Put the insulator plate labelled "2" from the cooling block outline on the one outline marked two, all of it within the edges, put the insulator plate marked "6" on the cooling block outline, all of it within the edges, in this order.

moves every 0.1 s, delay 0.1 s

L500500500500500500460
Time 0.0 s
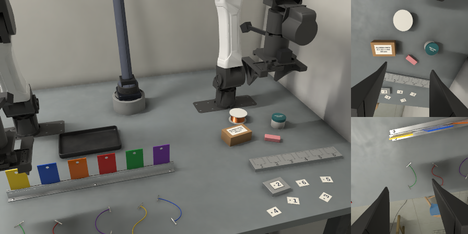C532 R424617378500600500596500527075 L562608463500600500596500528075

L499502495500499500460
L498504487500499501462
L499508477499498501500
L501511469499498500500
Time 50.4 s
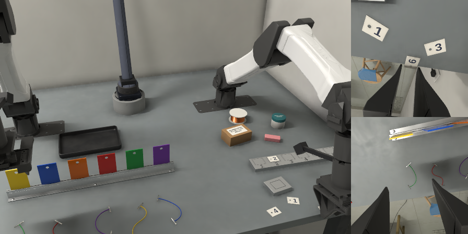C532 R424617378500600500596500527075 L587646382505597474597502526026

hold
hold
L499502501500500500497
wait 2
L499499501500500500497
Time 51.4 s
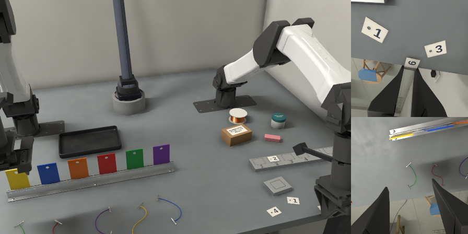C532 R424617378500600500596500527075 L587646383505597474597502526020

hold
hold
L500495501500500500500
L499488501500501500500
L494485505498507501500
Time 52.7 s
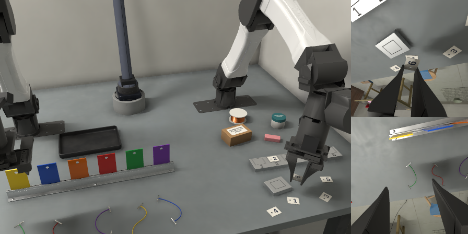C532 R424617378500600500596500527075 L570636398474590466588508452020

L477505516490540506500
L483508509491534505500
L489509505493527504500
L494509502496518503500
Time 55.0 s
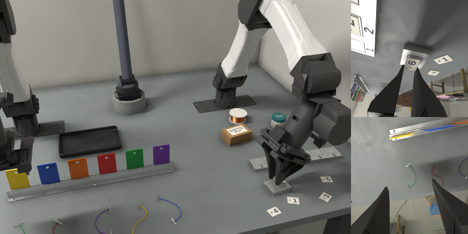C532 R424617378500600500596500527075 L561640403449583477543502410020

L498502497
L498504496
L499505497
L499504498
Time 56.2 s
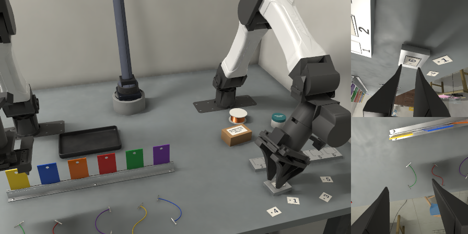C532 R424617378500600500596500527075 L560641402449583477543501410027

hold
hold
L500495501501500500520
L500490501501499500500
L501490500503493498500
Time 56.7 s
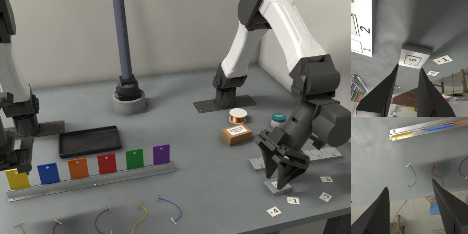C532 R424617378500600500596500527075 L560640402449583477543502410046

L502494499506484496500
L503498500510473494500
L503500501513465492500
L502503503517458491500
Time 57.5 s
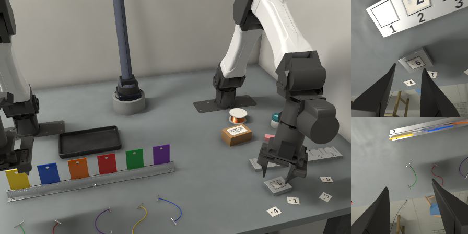C532 R424617378500600500596500527075 L562640404483596480595511472047

L503505501517455491500
L503504501515461492500
L503503501512470494500
L502502501509479496500
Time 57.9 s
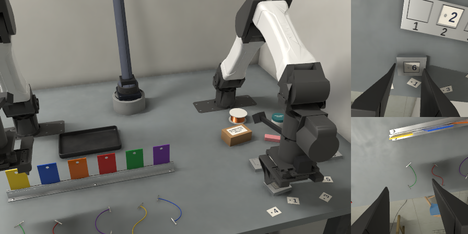C532 R424617378500600500596500527075 L563642404500600496596501527047

L501501501505487497500
hold
hold
L500502498
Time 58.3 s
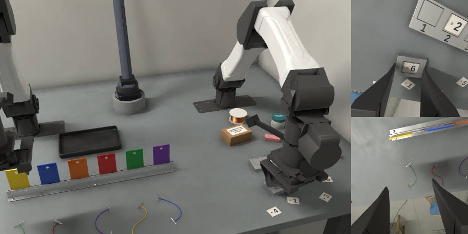C532 R424617378500600500596500527075 L563642404503600501591497542047

L499503496
L499504497500499500500
L499504498
L499505499
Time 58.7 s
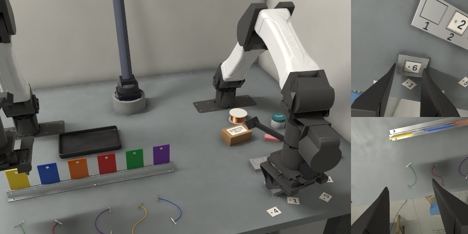C532 R424617378500600500596500527075 L563643403503600501591497542047

L500506500
hold
hold
L500503500500500500497
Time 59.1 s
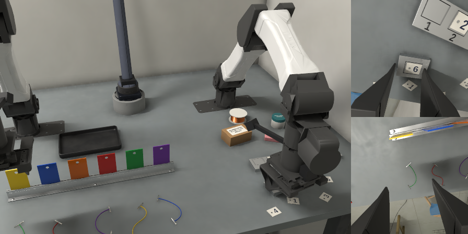C532 R424617378500600500596500527075 L563644403503600501591497542047

hold
L499503500500500500497
hold
L500503500500500500497
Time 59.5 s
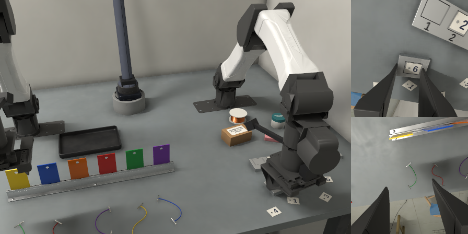C532 R424617378500600500596500527075 L563644403503600501591496541041

hold
hold
L500503499500500500507
hold
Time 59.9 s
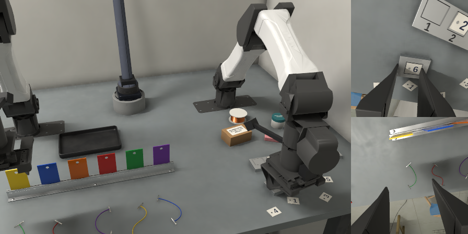C532 R424617378500600500596500527075 L563644403503600501591497542038

L500503499
hold
L501502499500500500508
L503496500
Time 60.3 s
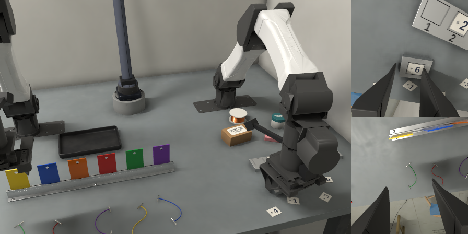C532 R424617378500600500596500527075 L563644403503600501591497542053

L505487502500500500503
L506478506
L504470509
L499464514
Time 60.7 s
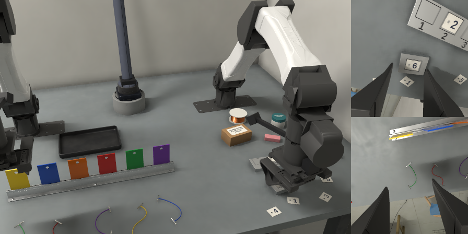C532 R424617378500600500596500527075 L564639404503600502591496542056

L496462519
L495468519
L494477517501500500500
L496487511
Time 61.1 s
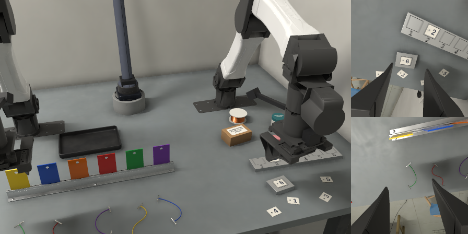C532 R424617378500600500596500527075 L563627410503600501591497542056

L498493505
hold
hold
hold
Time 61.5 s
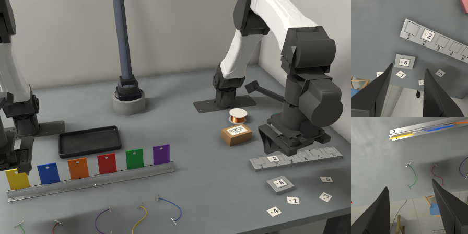C532 R424617378500600500596500527075 L562624412503600502591496542056

hold
hold
hold
hold
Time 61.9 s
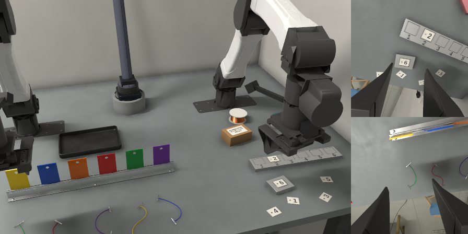C532 R424617378500600500596500527075 L562624412503600502591496542056

hold
hold
hold
hold
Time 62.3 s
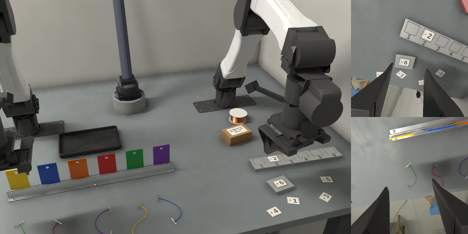C532 R424617378500600500596500527075 L562624412503600502591496542056

done
